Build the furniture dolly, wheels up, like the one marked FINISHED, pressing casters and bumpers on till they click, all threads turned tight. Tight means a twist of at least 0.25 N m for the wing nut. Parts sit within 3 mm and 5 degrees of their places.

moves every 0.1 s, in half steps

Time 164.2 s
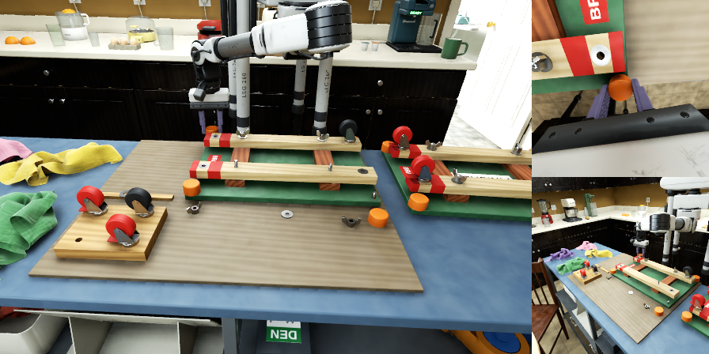C533 R462602475501600499400501492039e532520423

R500512500
R500512500
hold
hold
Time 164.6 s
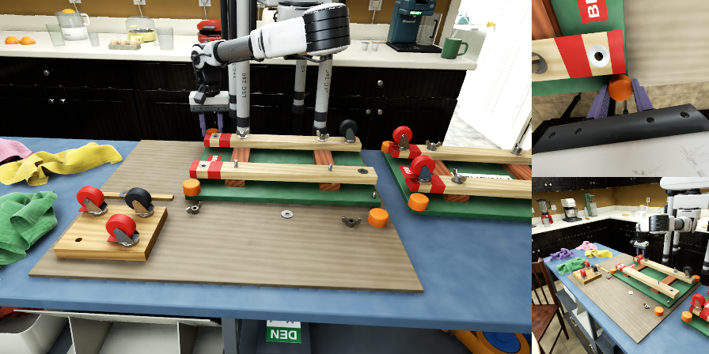C533 R462604475501600500400501492039e531521423

hold
R500508500
R500516500
R500522500
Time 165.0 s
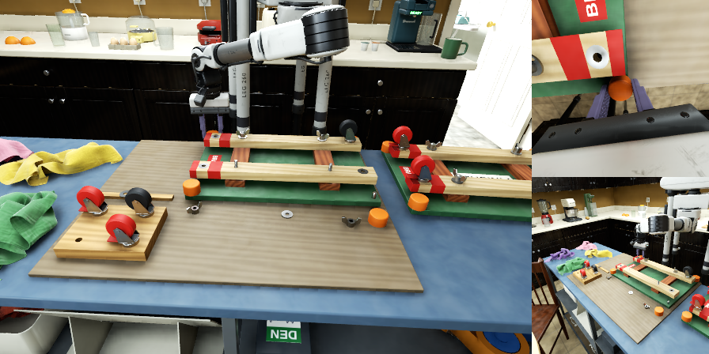C533 R462605475501600500400501492039e531522422

R500524500
R500528500
R500534500
R500534500
